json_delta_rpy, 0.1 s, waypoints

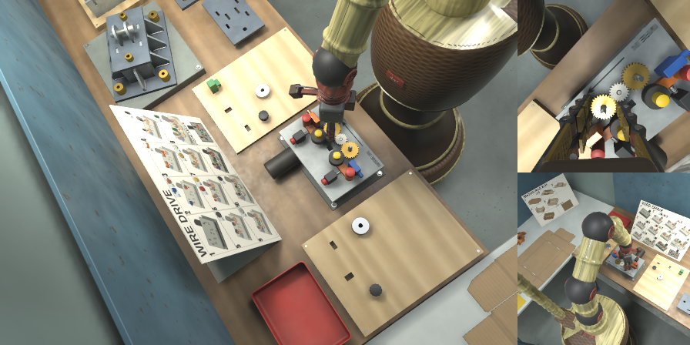R 460 5 64, 0 0 -100, 79 62 0, 40. Camera 776 287 1007, -11 -33 -94, -72 68 -15

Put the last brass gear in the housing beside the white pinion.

{"arm": {"position": {"x": 0.3, "y": 0.2, "z": -1.0}, "rotation": {"roll": -0.3, "pitch": 0.1, "yaw": 0.0}, "grip": 0.36}}
